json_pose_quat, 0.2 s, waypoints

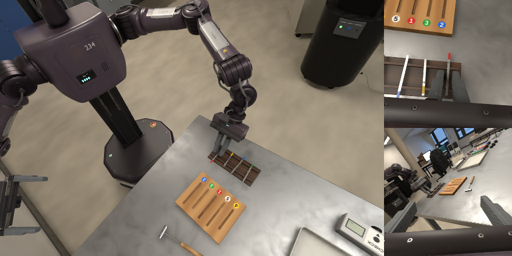R 485 -335 159, 65 75 -10, 66 -63 -40, 110. L 650 150 28, 8 -57 -82, -99 -14 0, 14. Camera 883 -91 629, -50 32 -81, 66 74 -11
{"right": {"position": [0.485, -0.335, 0.159], "rotation": [0.396, -0.725, -0.162, -0.540], "gripper": 0.110}, "left": {"position": [0.650, 0.150, 0.028], "rotation": [0.197, 0.721, -0.625, 0.226], "gripper": 0.014}}

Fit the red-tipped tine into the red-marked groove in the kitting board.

{"right": {"rotation": [0.395, -0.725, -0.162, -0.540]}, "left": {"position": [0.651, 0.149, 0.027], "rotation": [0.200, 0.720, -0.624, 0.229], "gripper": 0.011}}
